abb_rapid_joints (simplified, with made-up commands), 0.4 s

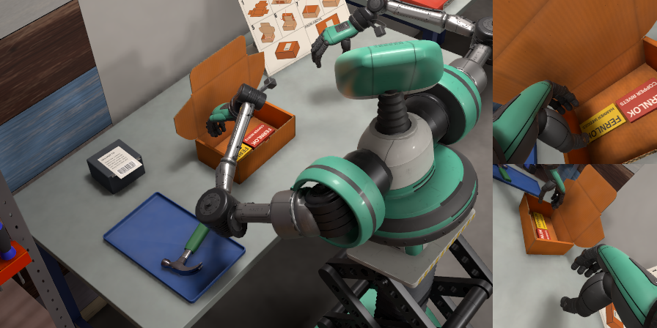R joints 38 91 -26 103 126 -55 -50, 493 -354 957, 13 16 -98, 62 76 20, 51, tips 15 14 125, 21 80 125, 4 80 126, -12 80 121, -27 82 109. L joints 71 21 -62 99 31 -93 61, 568 12 890, 0 1 -100, -100 -2 0, 50, tips 15 -14 125, 21 -79 126, 4 -79 125, -13 -78 122, -27 -74 109. Torso joints 201. Base. Camera -451 953 2140, 51 -50 -70, -74 -67 -6
T_ROB_R: MoveAbsJ [37.8,91.0,-26.3,102.6,126.2,-55.0,-50.0], v10, fine, tool0;
T_ROB_R: g_MoveTo 50.8;
T_ROB_R: Set_thumb [14.8,13.9,124.7];
T_ROB_R: Set_index [21.0,79.7,125.3];
T_ROB_R: Set_middle [4.1,79.6,125.6];
T_ROB_R: Set_ring [-12.1,80.3,121.4];
T_ROB_R: Set_little [-27.5,82.0,109.0];
T_ROB_L: MoveAbsJ [71.4,21.4,-62.1,99.2,30.5,-92.6,61.2], v10, fine, tool0;
T_ROB_L: g_MoveTo 49.6;
T_ROB_L: Set_thumb [15.0,-14.0,124.8];
T_ROB_L: Set_index [21.0,-78.6,125.8];
T_ROB_L: Set_middle [3.9,-78.6,125.3];
T_ROB_L: Set_ring [-12.6,-78.0,121.7];
T_ROB_L: Set_little [-27.2,-74.4,109.0];
Set_torso [200.6];
Set_base [0.0,0.0,0.0];

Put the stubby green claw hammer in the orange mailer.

T_ROB_R: MoveAbsJ [37.9,91.1,-26.3,102.6,126.3,-55.0,-50.1], v10, fine, tool0;
T_ROB_R: g_MoveTo 51.3;
T_ROB_R: Set_thumb [15.0,13.1,124.4];
T_ROB_R: Set_middle [4.1,79.8,125.7];
T_ROB_R: Set_little [-27.5,82.1,108.9];
T_ROB_L: MoveAbsJ [65.9,36.5,-56.0,115.0,33.9,-96.6,62.7], v300, fine, tool0;
T_ROB_L: g_MoveTo 70.9;
T_ROB_L: Set_thumb [14.9,-3.4,124.8];
T_ROB_L: Set_index [21.0,-89.1,125.8];
T_ROB_L: Set_middle [3.8,-89.9,125.3];
T_ROB_L: Set_ring [-12.6,-89.6,121.7];
T_ROB_L: Set_little [-27.2,-88.4,109.0];
